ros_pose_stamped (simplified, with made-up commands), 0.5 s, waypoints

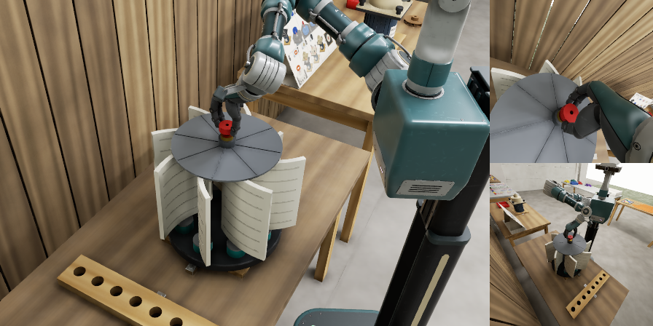R 445 -138 1071, 1 0 -100, 63 -77 1, 34, tips 13 20 124, 24 69 125, 5 70 125, -10 42 56, -22 42 51. Base. Camera 416 863 1801, -2 -76 -64, -100 -1 4
pose: {position: {x: 0.4446, y: -0.1378, z: 1.0715}, orientation: {x: 0.942, y: 0.336, z: 0.003, w: 0.004}}
gripper: {position: 0.0343}
thumb: {thumb_x: 0.0134, thumb_y: 0.0201, thumb_z: 0.1245}
index: {index_x: 0.0236, index_y: 0.0689, index_z: 0.1254}
middle: {middle_x: 0.0052, middle_y: 0.0699, middle_z: 0.1253}
ring: {ring_x: -0.0102, ring_y: 0.0418, ring_z: 0.0563}
little: {little_x: -0.0219, little_y: 0.0417, little_z: 0.0508}
base: {forward: 0.0000, left: 0.0000, turn_left: 0.000}

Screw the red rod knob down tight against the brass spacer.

pose: {position: {x: 0.4442, y: -0.1375, z: 1.0707}, orientation: {x: 0.698, y: 0.716, z: 0.002, w: -0.002}}
gripper: {position: 0.0445}
thumb: {thumb_x: 0.0137, thumb_y: 0.0156, thumb_z: 0.1245}
index: {index_x: 0.0235, index_y: 0.0756, index_z: 0.1254}
middle: {middle_x: 0.0053, middle_y: 0.0755, middle_z: 0.1253}
ring: {ring_x: -0.0101, ring_y: 0.0401, ring_z: 0.0609}
little: {little_x: -0.0214, little_y: 0.0401, little_z: 0.0539}
base: {forward: 0.0001, left: 0.0001, turn_left: 0.000}
